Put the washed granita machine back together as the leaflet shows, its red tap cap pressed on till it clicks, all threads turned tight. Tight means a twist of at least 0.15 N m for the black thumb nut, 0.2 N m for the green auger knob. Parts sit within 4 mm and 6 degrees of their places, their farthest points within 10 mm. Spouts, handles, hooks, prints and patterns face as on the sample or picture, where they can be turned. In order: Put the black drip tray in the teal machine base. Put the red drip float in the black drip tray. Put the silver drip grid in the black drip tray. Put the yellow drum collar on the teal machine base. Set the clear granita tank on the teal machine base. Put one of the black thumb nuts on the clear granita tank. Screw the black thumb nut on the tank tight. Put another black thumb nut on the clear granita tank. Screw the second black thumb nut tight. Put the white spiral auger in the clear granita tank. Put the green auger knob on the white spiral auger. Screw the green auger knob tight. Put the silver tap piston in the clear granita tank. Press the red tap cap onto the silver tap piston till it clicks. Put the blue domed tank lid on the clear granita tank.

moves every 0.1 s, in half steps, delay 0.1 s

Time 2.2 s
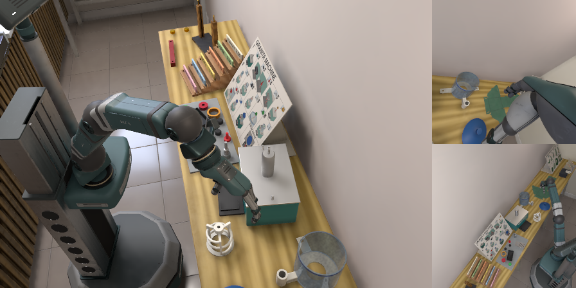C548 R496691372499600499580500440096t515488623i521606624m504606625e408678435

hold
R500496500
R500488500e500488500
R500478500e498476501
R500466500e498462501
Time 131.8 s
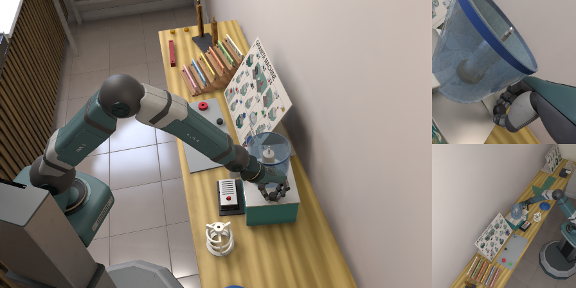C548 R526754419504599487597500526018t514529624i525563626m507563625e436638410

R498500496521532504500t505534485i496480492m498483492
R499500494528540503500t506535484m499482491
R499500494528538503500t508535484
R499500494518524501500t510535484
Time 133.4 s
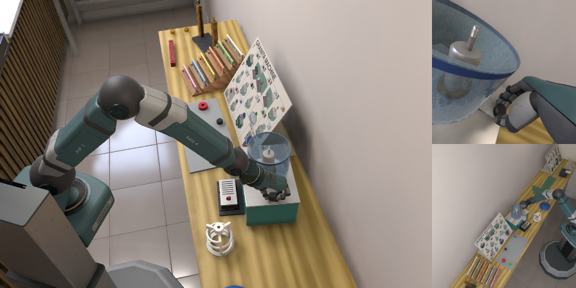C548 R526754419501600508600500495017t511530623i526561625m507563625e436638408

hold
hold
R499500498508512499500
R498500496516522497500
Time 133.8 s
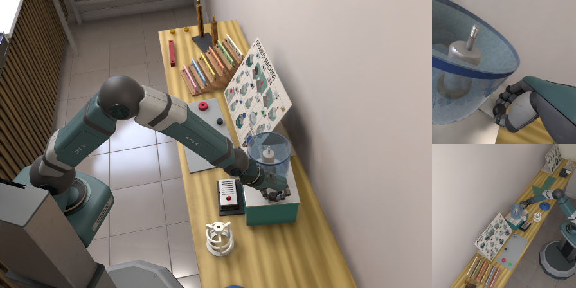C548 R526754419501600508600500495018t513530624i526561626m507563625e436638408

R499500498513518499500
R499500498506508499500t515536483i494479491
hold
hold
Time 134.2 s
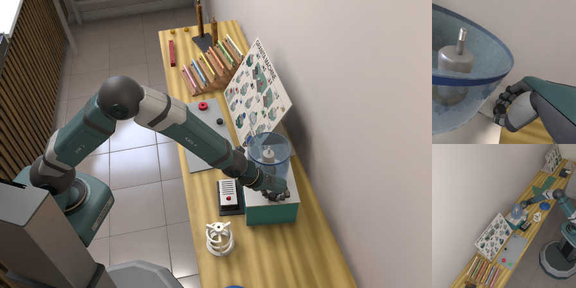C548 R526754419503599515599499485017t516530624i527560626m507563625e436638408

hold
R497498499510514498500
R497500497518526497500
R497500497524530494500
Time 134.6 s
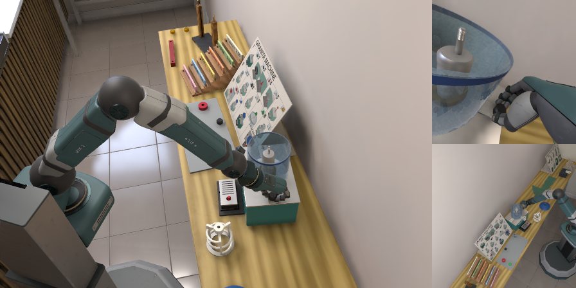C548 R526754419504598517598499483017t517530624i527560626m507563625e435638408

R497500497524530494500
R497498497516520496500
R497498497508510499500
hold
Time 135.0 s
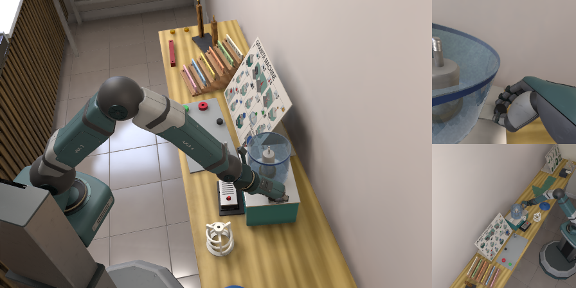C548 R526754419511595530594499466017t516530624i527560625m508564625e435638407

hold
hold
R499496498t506519493i496490496m499490496
Rt499500500i500499500m500499500
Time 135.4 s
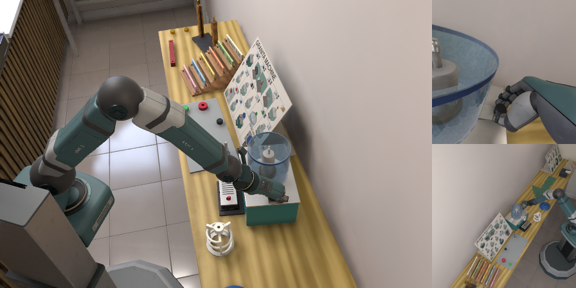C548 R526754419512595530594499465017t516530624i527560626m507563625e435638407

Rt500498500i500502500m500502500
Rt501496500i501504500m500504500
Rt501494500i501510499m500508500
Rt501494500i498510499m499508500
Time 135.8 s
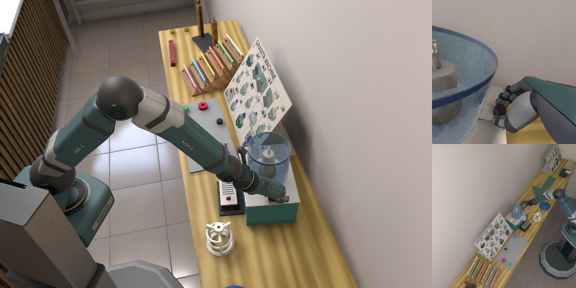C548 R526754419512594531593500464023t515527624i528563626m508566625e435638407

Rt500497500i497507499m499503500
Ri496502500m499499500
Rt499501500i498499500
hold
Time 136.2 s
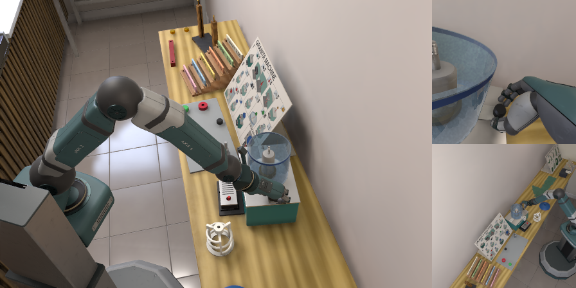C548 R526753419512594531593500464034t515523624i524571625m507571625e435638407

R500498500
R500494500
R498488501t500497500i500502500m500503500
R498472501
R499456503
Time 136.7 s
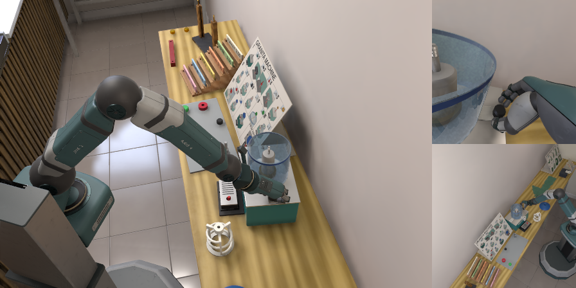C548 R526752419512594531593500464033t515523624i524571625m507571625e434637407

R497434503500498500500
R494416507498496501500
R486400517496494502500
R473394529496490502500
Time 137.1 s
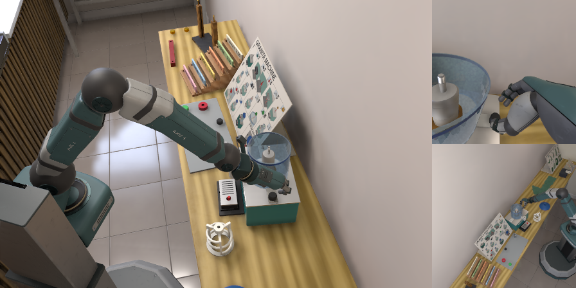C548 R525737420511595530594500466038t515520624i524573625m507573625e424628407

R458398548494482502500
R446412567490476502500
R435436588488468503500
R429458604486462504500
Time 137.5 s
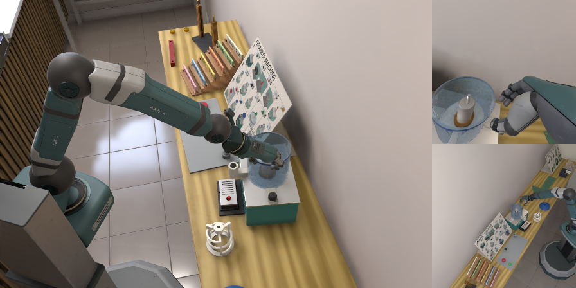C548 R516717430507596527598499479038t515520624i524573625m507573625e408620410

R427482614486458504500
R429502619486456502500
R435520623487454499500
R440530625487454499500
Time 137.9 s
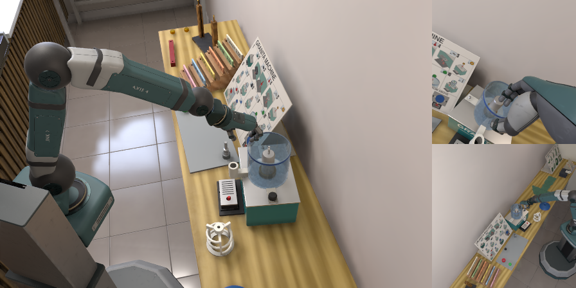C548 R503714449500598519600500505038t515520624i524573625m507573625e402618412

R447542625488456498500
R452550627488456497500
R458556626490456496500
R463560627490458496500
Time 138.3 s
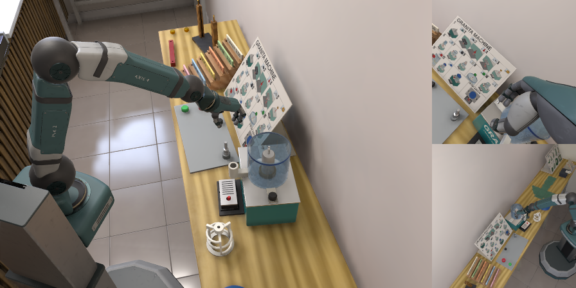C548 R492722472497600509593500536038t515520624i524573625m507573625e404619420

R468566624491460493500
R473570620492462492500
R478572616492466492500
R482572612493468494500
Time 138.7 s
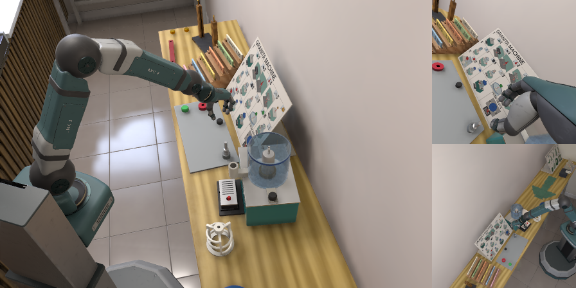C548 R486734496500600500579500561038t515520624i524573625m507573625e411626433

R489574607495472493500
R491578602497474493500
R493580596497476493500
R497582590497478493500
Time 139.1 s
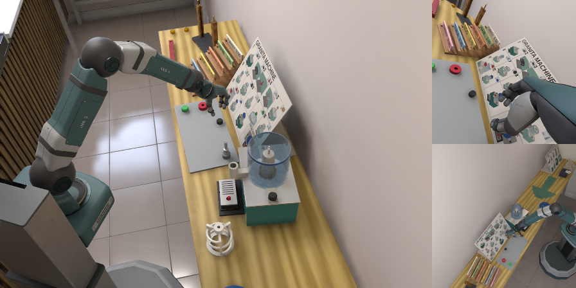C548 R484749517504600496565500576038t515520624i524573625m507573625e418638448

R500584582497480493500
R501586574497482493500
R500580556498486494500
R501572539500492496500
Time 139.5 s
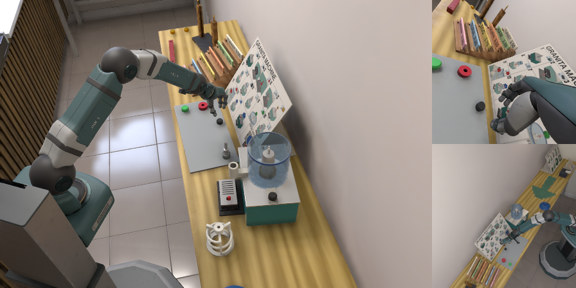C548 R484765534510599493553501585038t515520624i524573625m507573625e423655460

R500552522501496497500
R500532511
R500514504
hold
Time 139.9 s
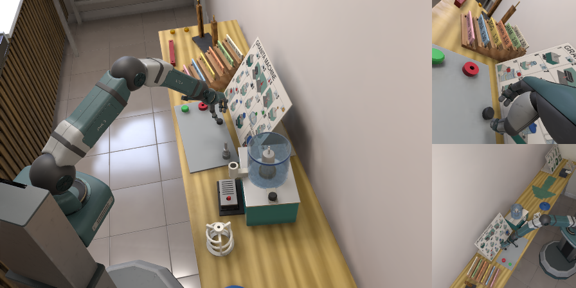C548 R484776539512599493549500587038t515520624i524573625m507573625e425665465

hold
hold
hold
R499514498
R497528499
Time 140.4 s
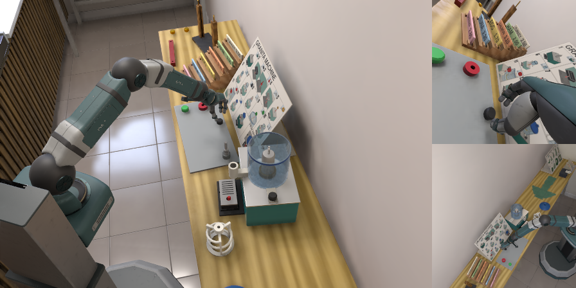C548 R484777539512599494549500587038t515520624i524573625m507573625e425666465

R498536501
R500536500
R500528500
R500518500
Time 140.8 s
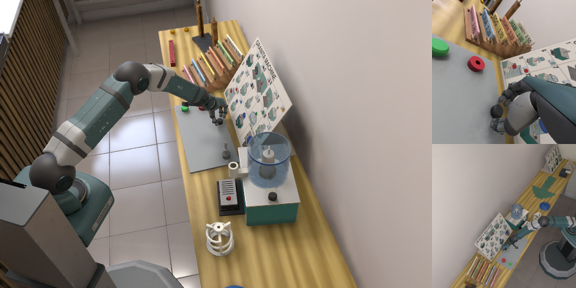C548 R484784539512599493549500587038t515520624i524573625m507573625e426670467

R500508500
hold
hold
Rt500505500i500496500m500496500
hold
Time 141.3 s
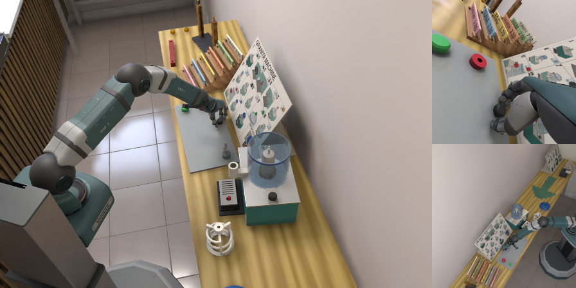C548 R484786539512599494549500587038t515520624i524573625m507573625e427671467

Ri500496500m500496500
Rt500504500i500496500m500496500
Rt500503500i500496500m500496500
Rt500503500i500496500m500496500
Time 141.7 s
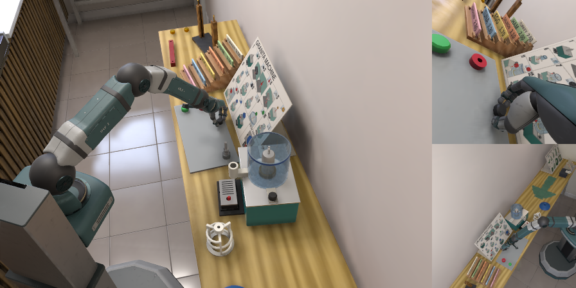C548 R484786539512599494549500587028t515525624i524568625m507568625e427671467

Rt500503500i500496500m500496500
Rt500503500i500496500m500496500
Rt500499500i500495500m500498500
Rt500504499i499499499
Rt501509498i499498499m500498499
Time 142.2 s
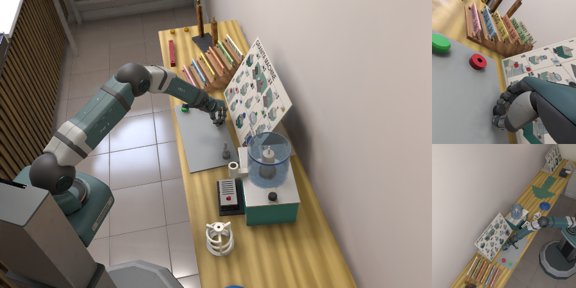C548 R484785539512599494549500587023t515526624i524563625m507564625e427671467

Rt501515496i499497498m500496498
Rt501513497i499495499
Ri499494499m499494498
Rm499493498
